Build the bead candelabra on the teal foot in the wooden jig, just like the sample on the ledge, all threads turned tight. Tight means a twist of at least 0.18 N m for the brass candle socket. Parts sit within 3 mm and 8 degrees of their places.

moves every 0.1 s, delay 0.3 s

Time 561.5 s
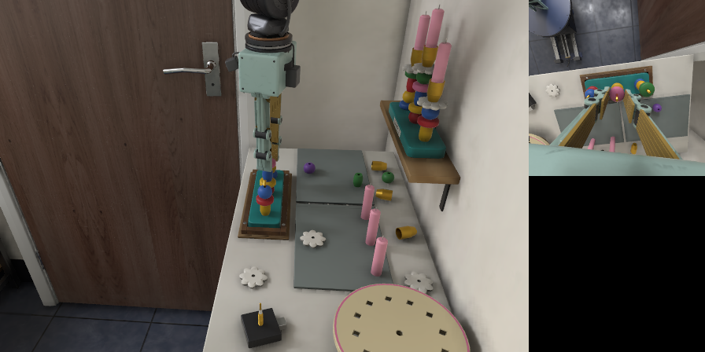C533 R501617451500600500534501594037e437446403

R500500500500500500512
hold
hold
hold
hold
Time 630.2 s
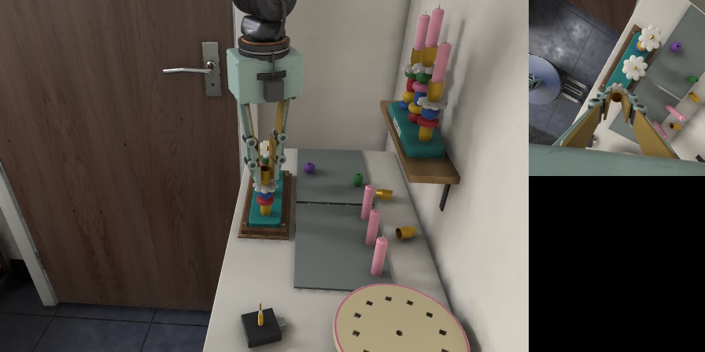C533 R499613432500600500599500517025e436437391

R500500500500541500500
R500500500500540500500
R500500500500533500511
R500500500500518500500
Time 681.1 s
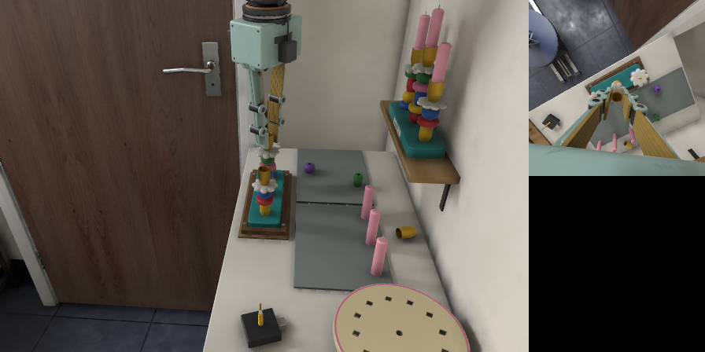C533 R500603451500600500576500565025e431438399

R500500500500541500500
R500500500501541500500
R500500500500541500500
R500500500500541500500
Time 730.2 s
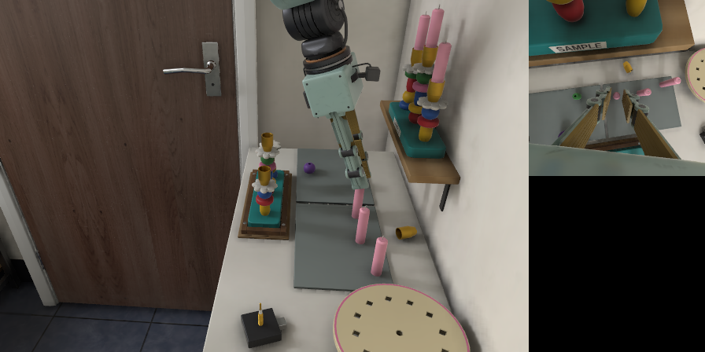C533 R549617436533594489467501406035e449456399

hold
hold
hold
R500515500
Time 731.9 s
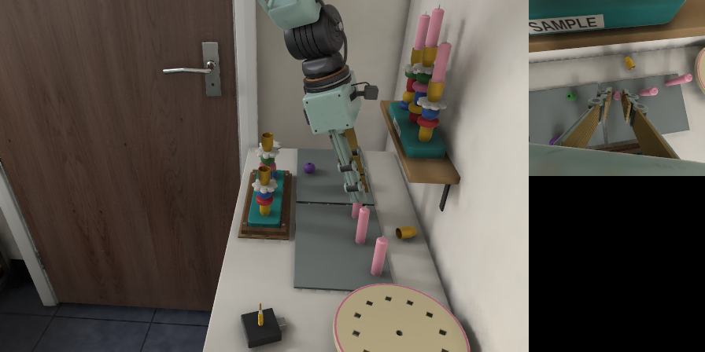C533 R549628436532594489467500406019e453464401

R500500500500500500493
R500500500500500500504
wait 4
R500491500
R500484500
R499490500
R500504500
R501511500
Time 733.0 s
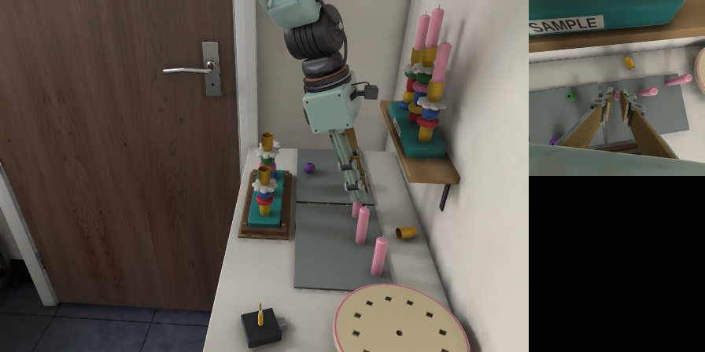C533 R549626436533594489467500406018e452461401

R500509500
R500506500
R500503500
hold
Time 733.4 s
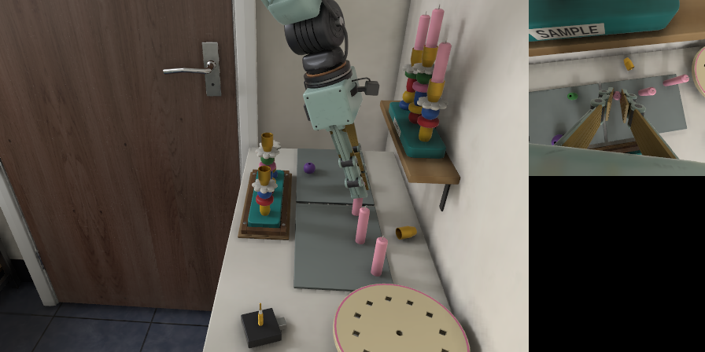C533 R549627436532594489467500406018e452463401

hold
R500500500500500500511
hold
hold
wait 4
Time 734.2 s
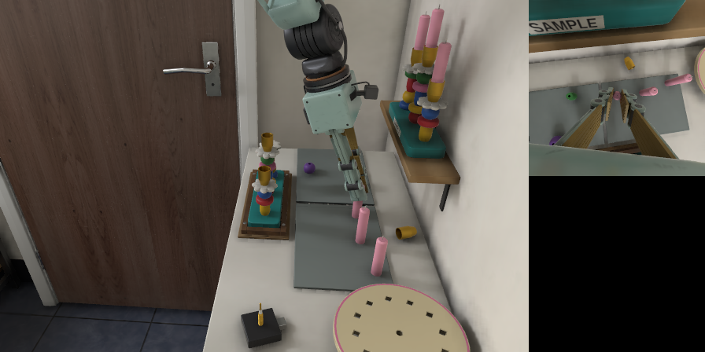C533 R549628436532594489467500406018e453464401

hold
hold
hold
hold
R500483500
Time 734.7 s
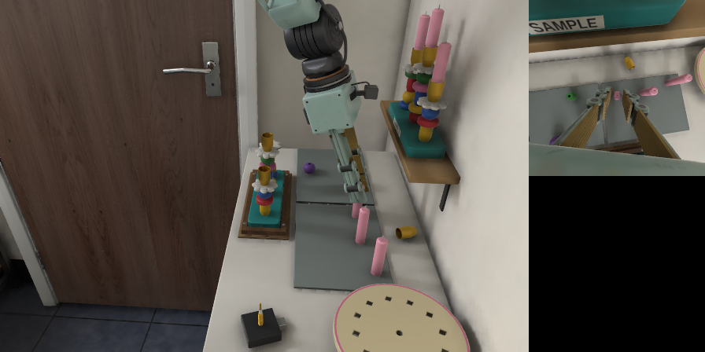C533 R549628436532594489467500406030e453464401

R500468500500500500506
R499467500
R500480500
R500493500
hold
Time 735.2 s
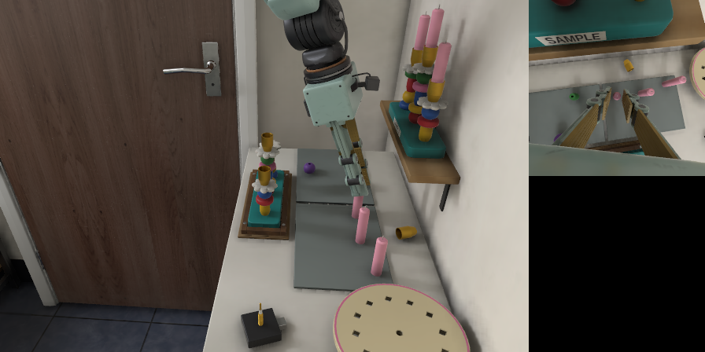C533 R549619436533594489467501406030e449457399

R500500500
hold
hold
hold
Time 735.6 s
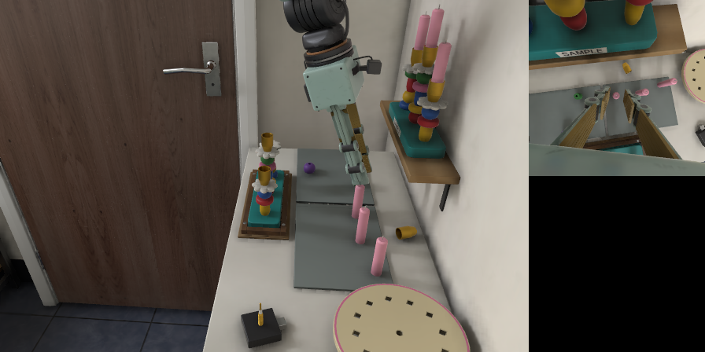C533 R549616436532594489467500406036e449456399

R500516500
R500530500
R501533500
R500522500
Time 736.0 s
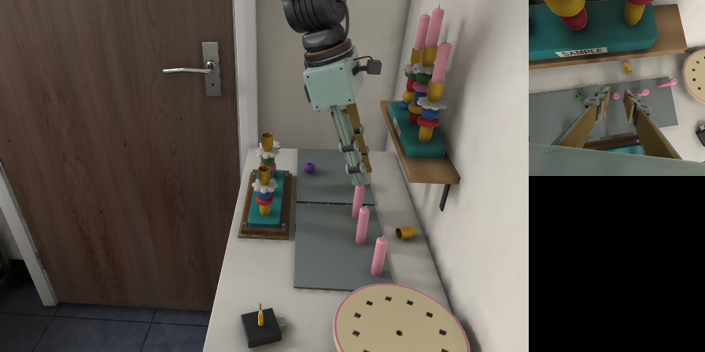C533 R549616436532594489467500406036e449457399

R500510501
hold
hold
R500500500500500500478
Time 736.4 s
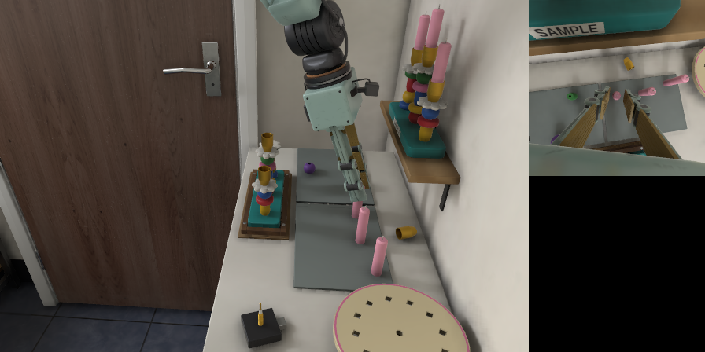C533 R549628436532594489467500406036e453464401

hold
R500500500
hold
hold
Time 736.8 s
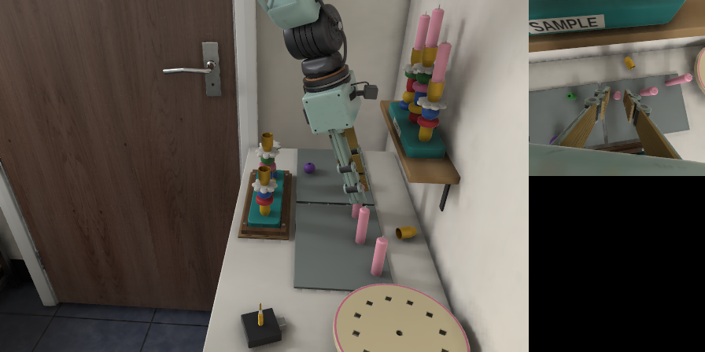C533 R549628436532594489467500406026e453464401

hold
R500500500500500500493
R500500500500500500504
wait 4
R500491500
R500484500
R499490499
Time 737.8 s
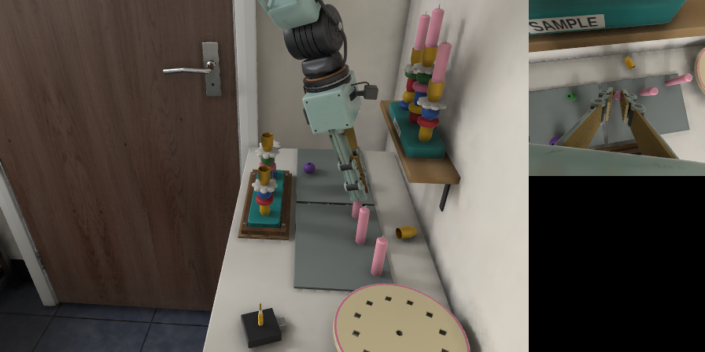C533 R549628436532594489467500406018e453464401

R500504500
R501511500
R500510500
R500506500
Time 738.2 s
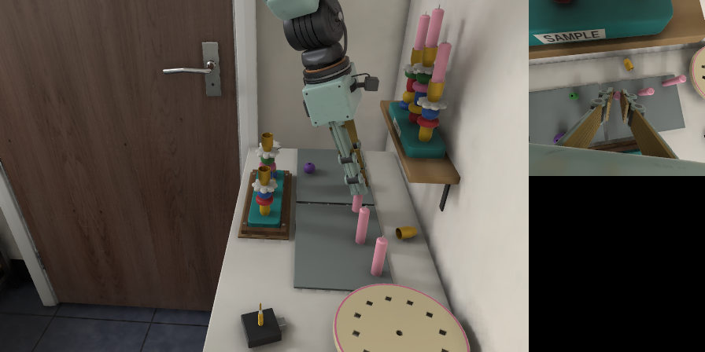C533 R549626436532594489467500406018e452462401

R500503500
hold
hold
R500500500500500500511
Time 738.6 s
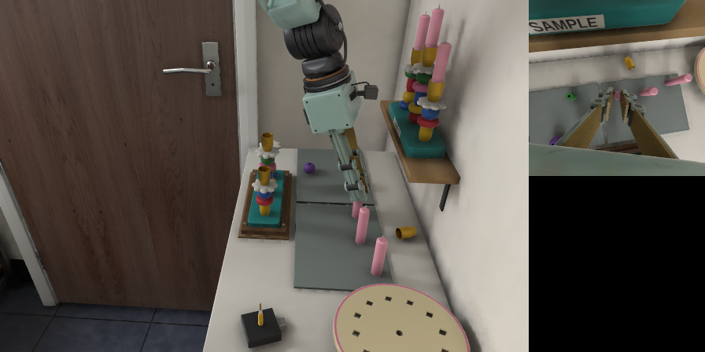C533 R549628436532594489467500406018e453464401

hold
hold
hold
hold
hold
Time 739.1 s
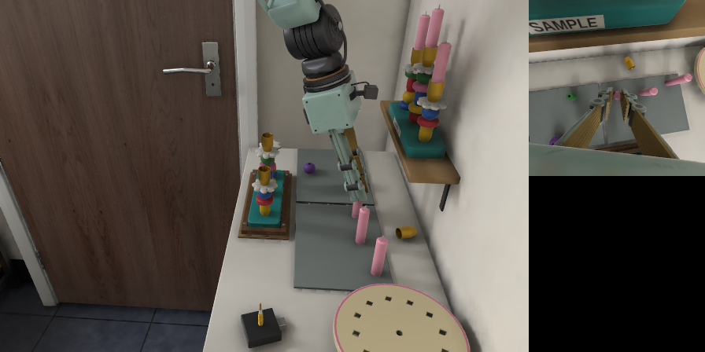C533 R549628436532594489467500406030e453464401

R500483500
R500468500500500500506
R499466500
R500480500
R500493499
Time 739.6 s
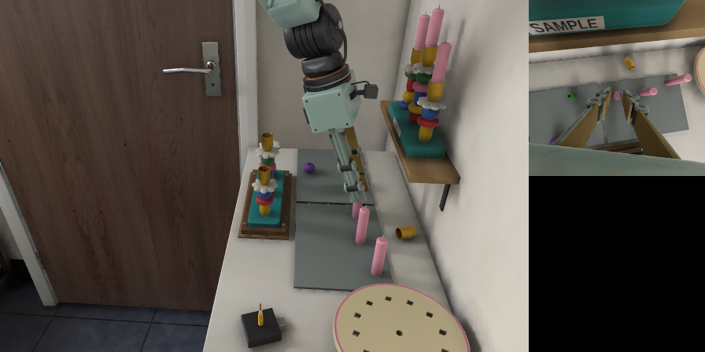C533 R549624436533594489467500406030e450459400

hold
hold
hold
hold
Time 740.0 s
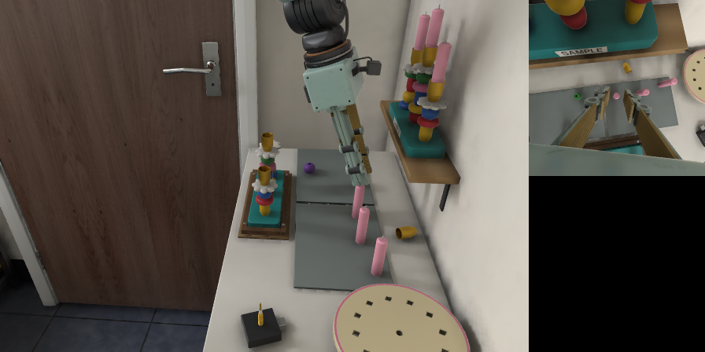C533 R549616436532594489467500406036e449456399

hold
R500515501
R500530501
R501533501
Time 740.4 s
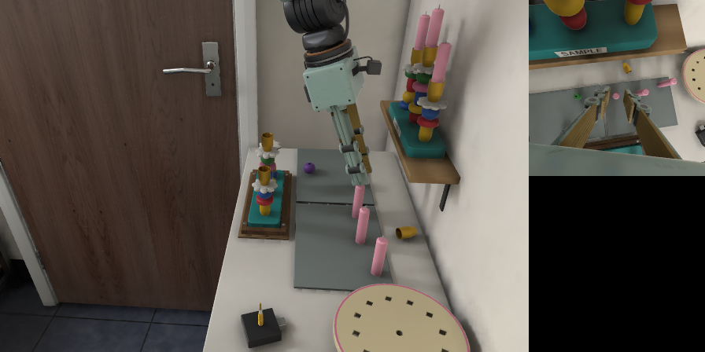C533 R549616436532594489467500406036e449456399

R500522500
R500509500
hold
hold
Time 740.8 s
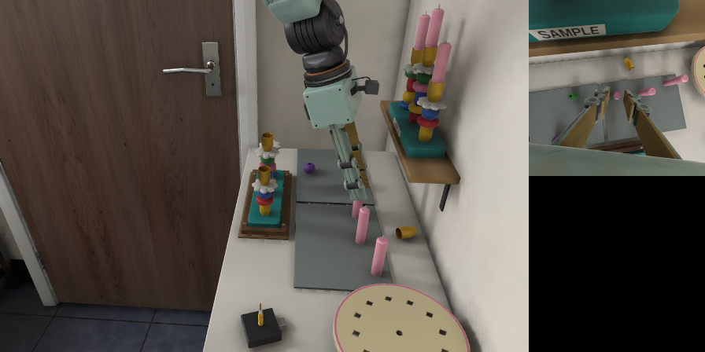C533 R549627436532594488467500406036e452463401

R500500500500500500478
hold
hold
hold
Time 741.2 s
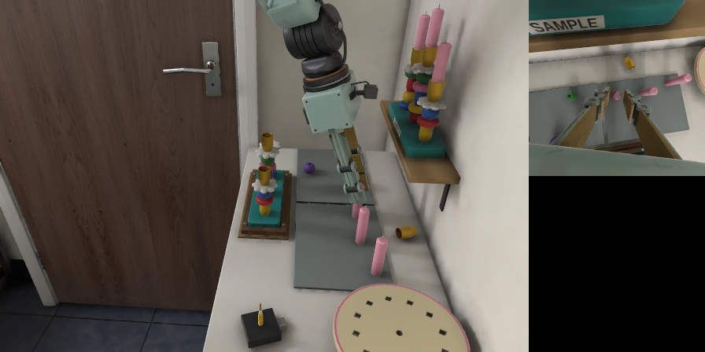C533 R549628436532594489467500406036e453464401

hold
hold
hold
R500500500500500500493
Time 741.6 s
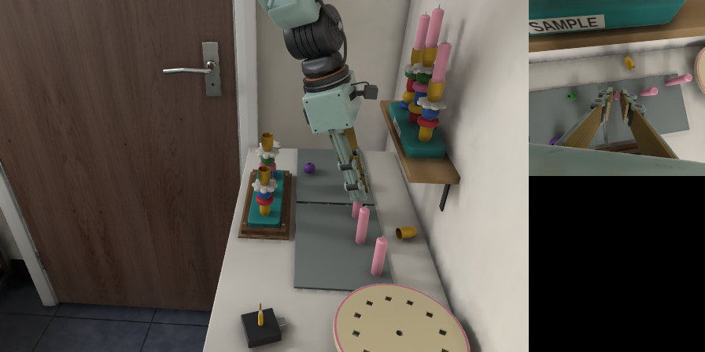C533 R549628436532594488467500406018e453464401

R500500500500500500504
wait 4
R500491500
R500484500
R499490500
R500504500
R501511500
R500510500
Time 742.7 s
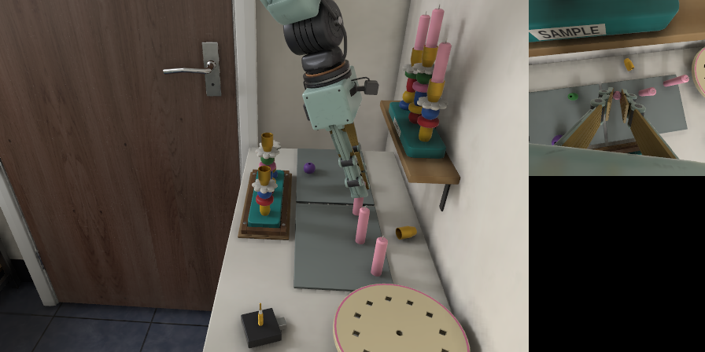C533 R549624436533594489467500406018e451461401

hold
R500503500
hold
hold
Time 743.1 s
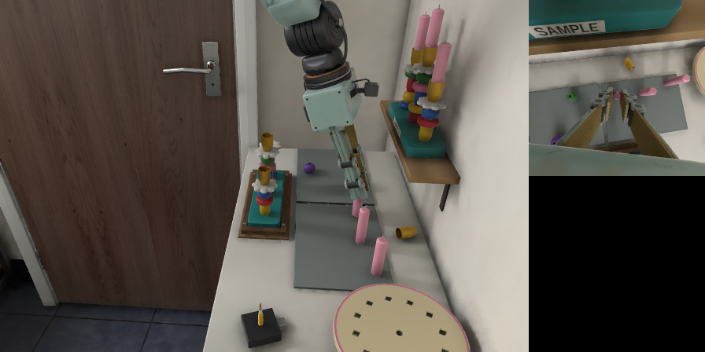C533 R549628436532594488466500406018e452464401

R500500500500500500511
hold
hold
hold
hold
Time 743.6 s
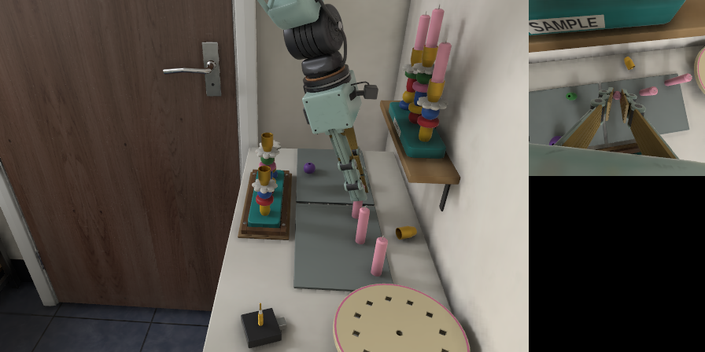C533 R549628436532594489467500406018e452464401

hold
R500483499
R500468499500500500506
R499467500
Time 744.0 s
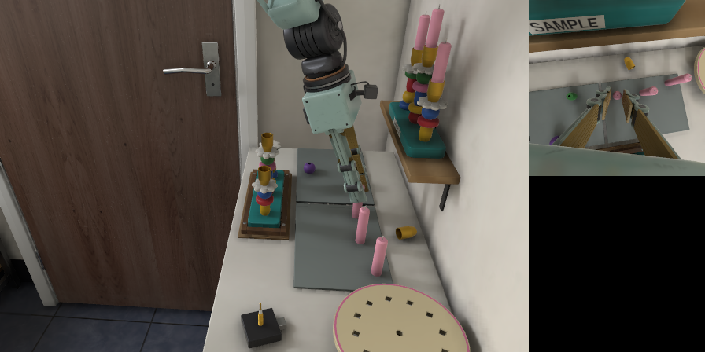C533 R549628436532594489467500406030e452464401

R500481501
R500493500
hold
hold
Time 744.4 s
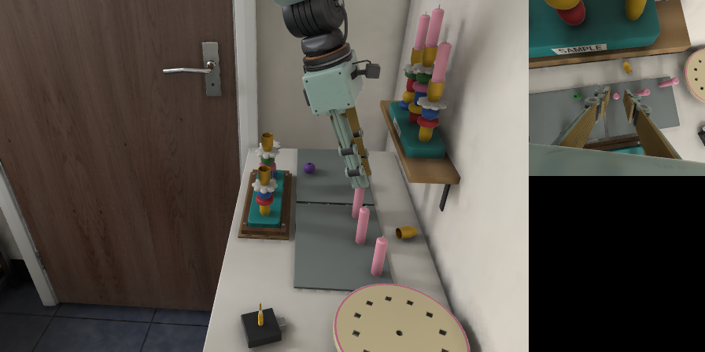C533 R549617436533594489467500406036e449457399

hold
hold
hold
R501515500
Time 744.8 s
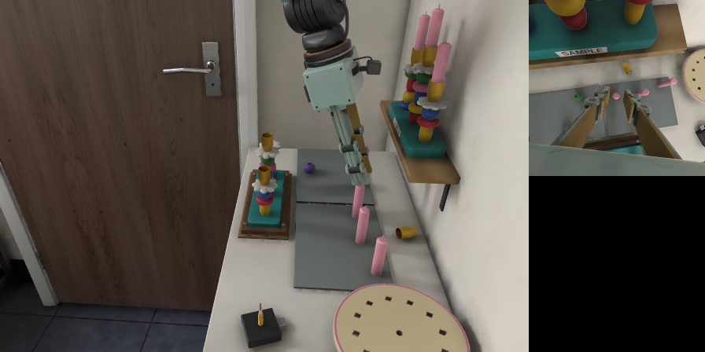C533 R549616436532594489467500406036e449456399

R501530500
R501533500
R499522500
R500509501
R500505500
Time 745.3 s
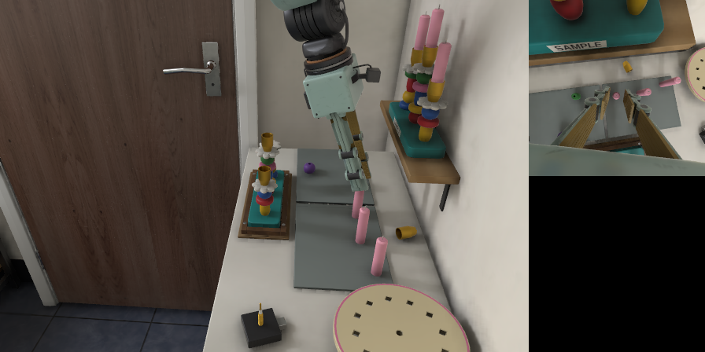C533 R549624436532594488466500406036e452462401

hold
R499499500500500500478
R500500500
R500500500
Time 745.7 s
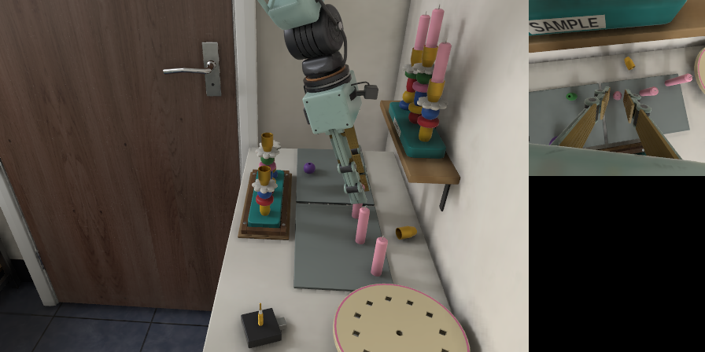C533 R549628436532594488466500406036e453464401

hold
hold
hold
R500500500500500500493
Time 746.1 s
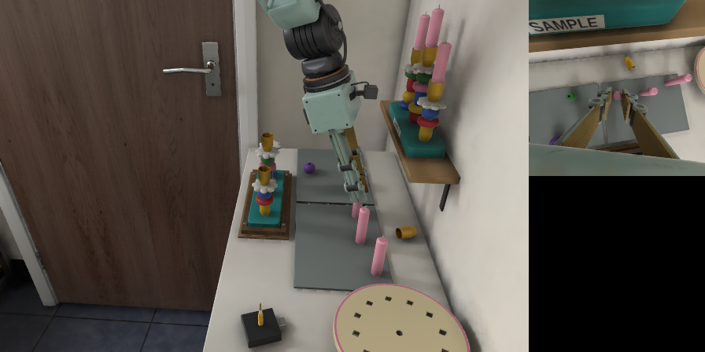C533 R549628436532594488466500406019e453464402

R500500500500500500504
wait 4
R500491500
R500484500
R499490500
R500504500
R501511500
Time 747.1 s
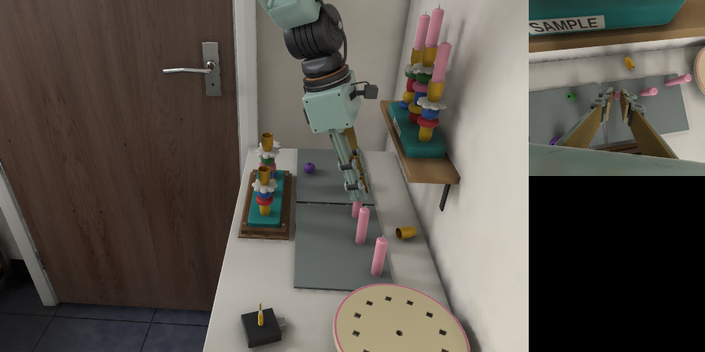C533 R549626436533594488467500406018e451462401

R501510500
R500506500
hold
hold
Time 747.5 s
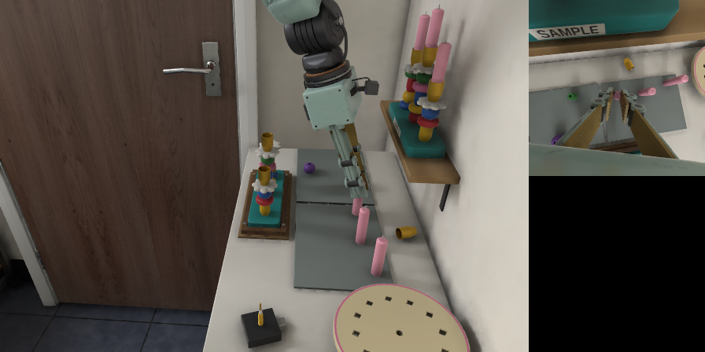C533 R549627436532594488466500406018e452463401

hold
R500501500500500500511
hold
hold
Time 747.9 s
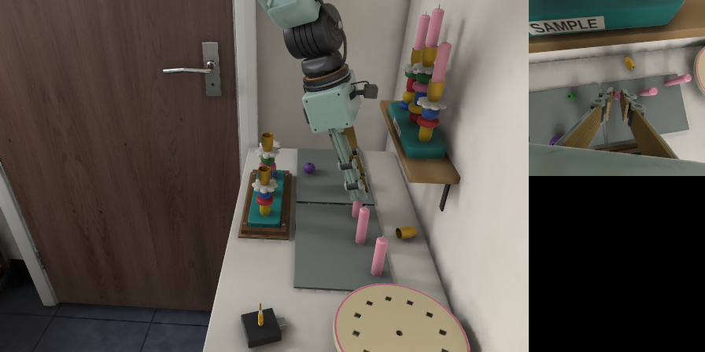C533 R549628436532594488466500406018e452464401

hold
hold
hold
hold
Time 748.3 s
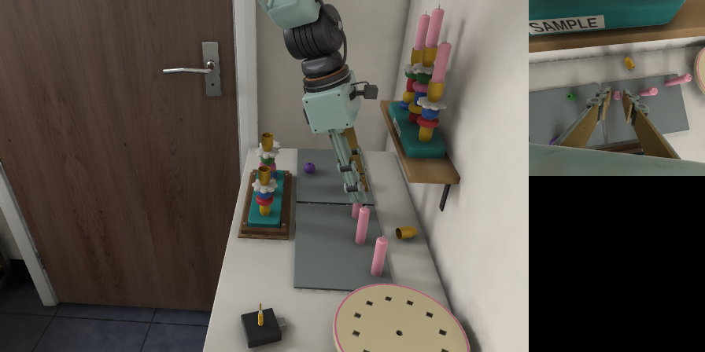C533 R549628436533594488466500406030e452464401

hold
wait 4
R500483500
R500468500500500500506
R499466500
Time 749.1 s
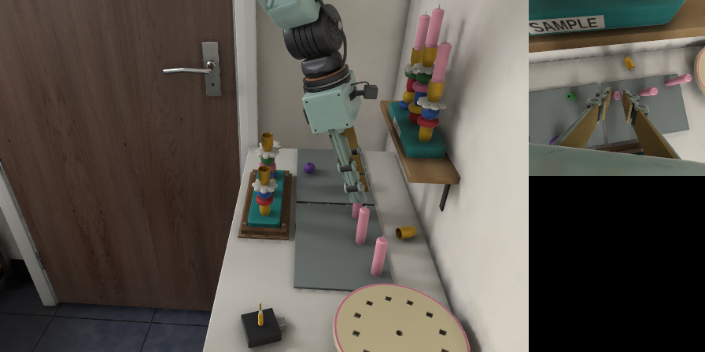C533 R549628436533594488466500406030e452464401

R500481500500500501500
R500493499
hold
hold
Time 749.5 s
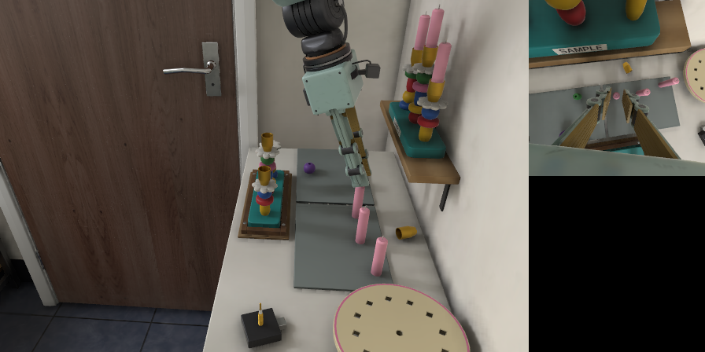C533 R549616436532594489467500406030e449457399

hold
hold
hold
R501516501
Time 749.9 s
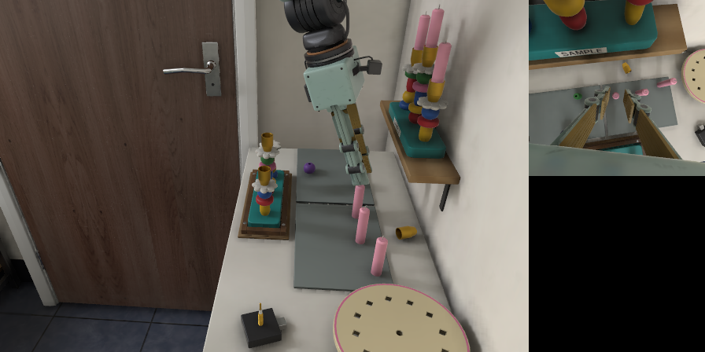C533 R549616436532594488467500406036e449456399

R501530501
R501533501
R499522500
R499510500
R500504500
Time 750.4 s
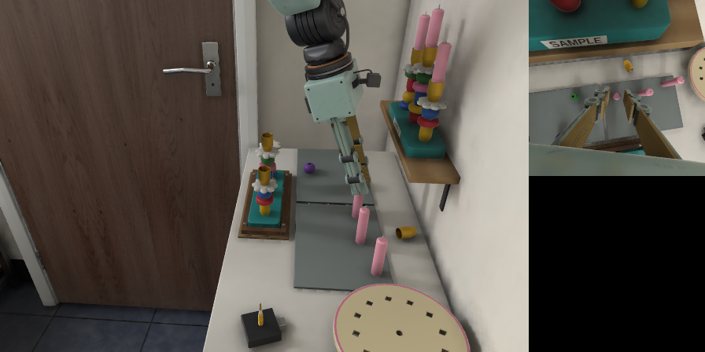C533 R549625436532594488466499406036e452462401

hold
R500499500500500500478
R500501500
hold
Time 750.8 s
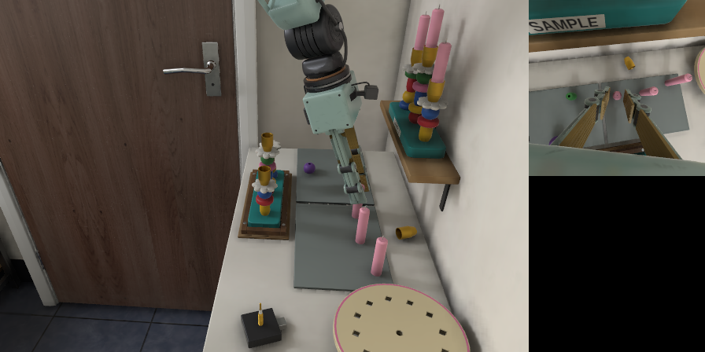C533 R549628436532594488467500406036e453464401

hold
hold
hold
R500500500500500500493
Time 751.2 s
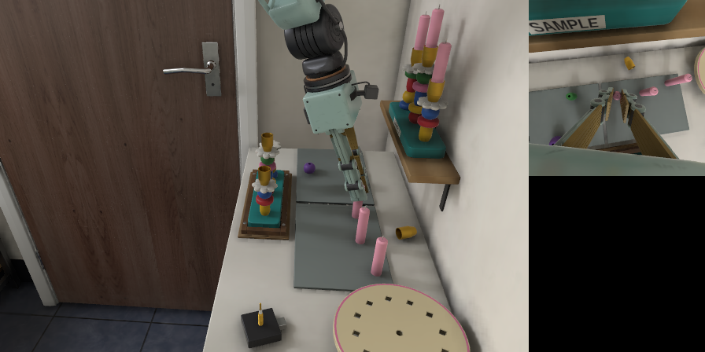C533 R549628436532594488467500406018e453464402

R500500500500500500504
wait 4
R500491500
R500484500
R499490500
R500504500
R501512500500500500500
R500510500
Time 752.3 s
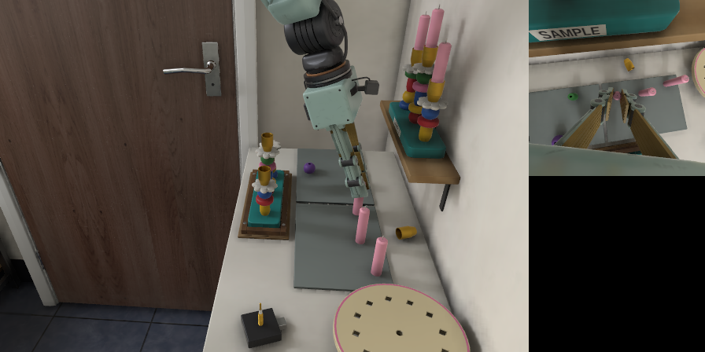C533 R549624436532594489467500406018e451461401

R500506500
hold
hold
hold
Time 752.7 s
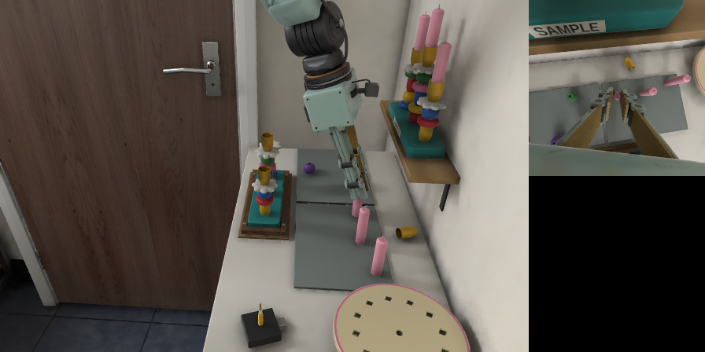C533 R549628436532594488467500406018e453464401

R500500500500500500511
R500500500
hold
hold
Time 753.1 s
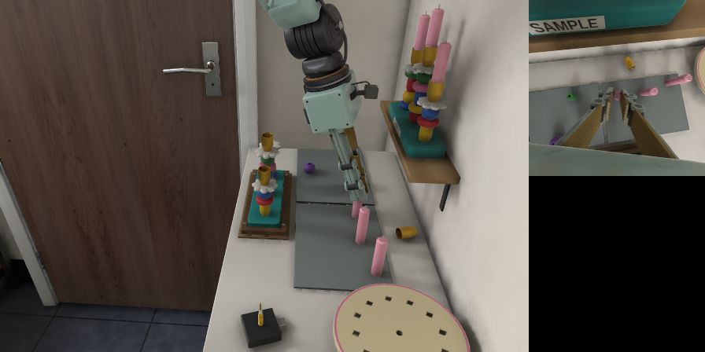C533 R549628436532594489467500406018e453464401

hold
hold
hold
hold
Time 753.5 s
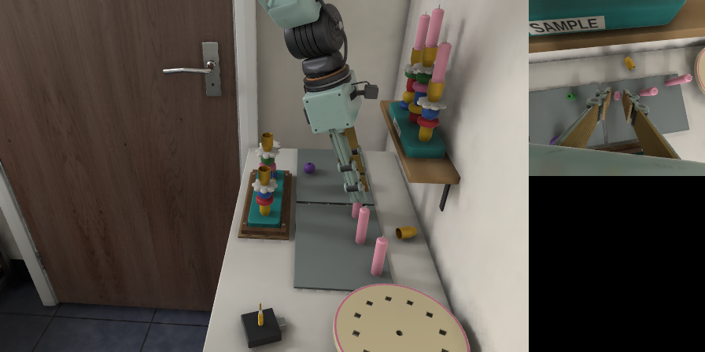C533 R549628436532594489467500406030e453464401

hold
R500483500
R500468500500500500506
R499467500
R500481500
R500493499
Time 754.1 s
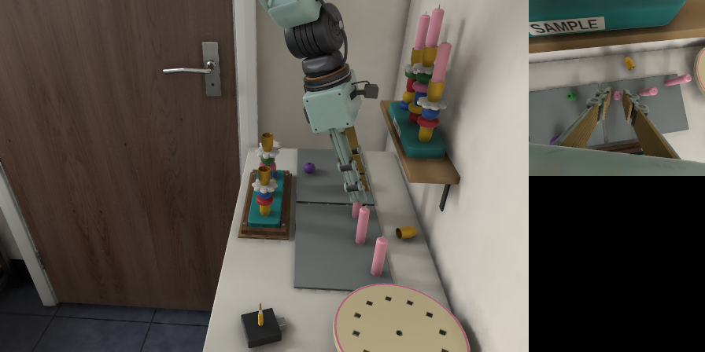C533 R549621436533594489467500406030e450459400

hold
hold
hold
hold
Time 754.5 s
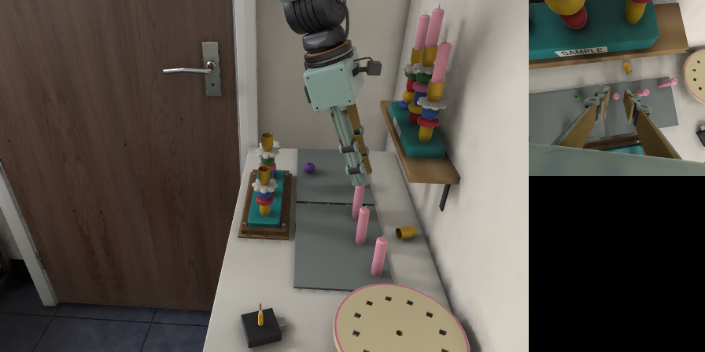C533 R549616436532594489467500406036e449456399

hold
R500515501
R500530501
R501533501
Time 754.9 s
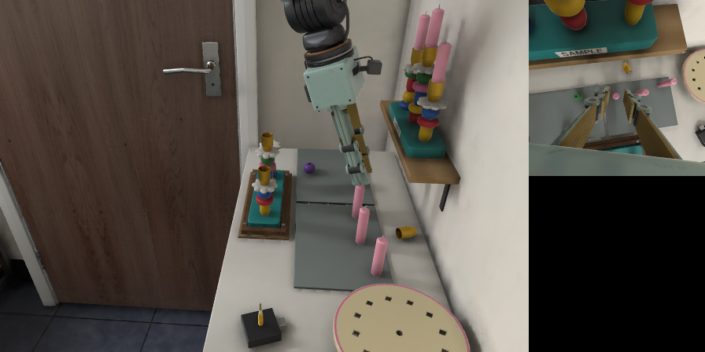C533 R549616436532594489467500406036e449456399

R500522500
R500509500
hold
hold
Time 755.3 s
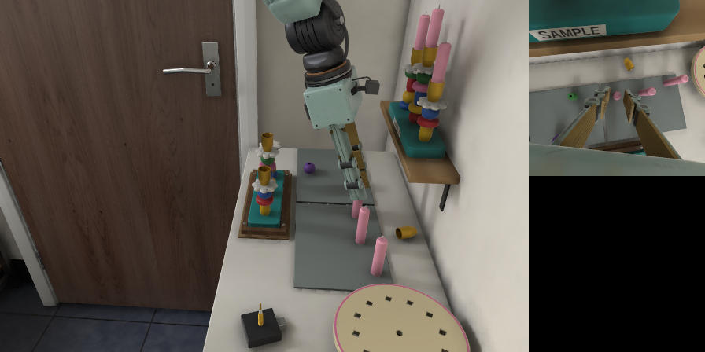C533 R549627436532594488467500406036e452463401

R500500500500500500478
hold
hold
hold
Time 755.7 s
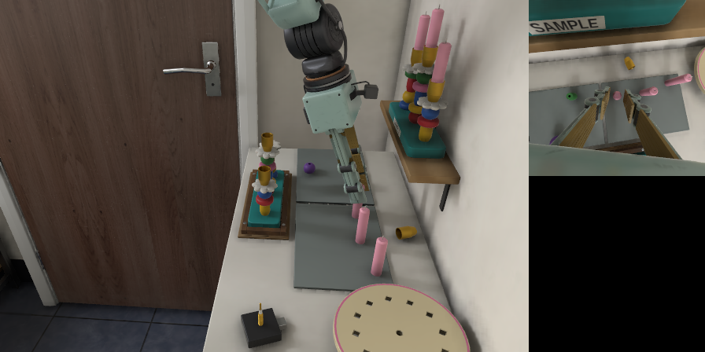C533 R549628436532594488467500406035e453464401

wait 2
R499500500500500500493
R500500500500500500504
hold
R500500500
hold
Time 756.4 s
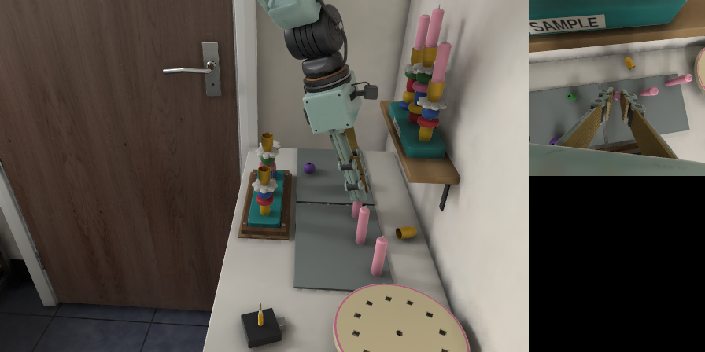C533 R549628436532594488467500406018e453464402

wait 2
R500491500
R500484500
R499490499
R501504499
